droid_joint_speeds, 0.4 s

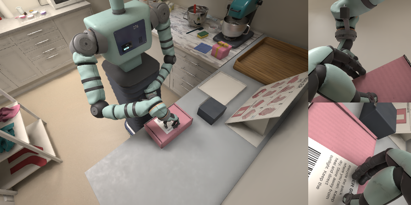R joints 36 26 -33 95 73 -94 3, 471 -103 986, 8 -23 -97, 40 90 -18, 25, tips 13 20 104, 19 56 105, 3 59 105. L joints 14 10 -74 83 66 62 -68, 348 -108 956, 73 -53 -43, -49 2 -87, 33, tips 13 -17 105, 18 -61 105, 3 -63 106. Torso joints 401. Base. Camera 721 -365 1676, -50 35 -79, 65 76 -7

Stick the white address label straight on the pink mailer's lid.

[0.04, 0.04, 0.01, 0.06, 0.08, -0.08, 0.08, 0.59, 0.000, -0.004, 0.000, -0.004, 0.010, 0.001, 0.000, 0.005, 0.000, -0.01, 0.00, 0.00, 0.02, 0.00, 0.00, -0.01, 0.78, 0.000, 0.000, 0.000, 0.000, 0.000, 0.000, 0.000, 0.000, 0.000, 0.000, 0.000, 0.000, 0.000]
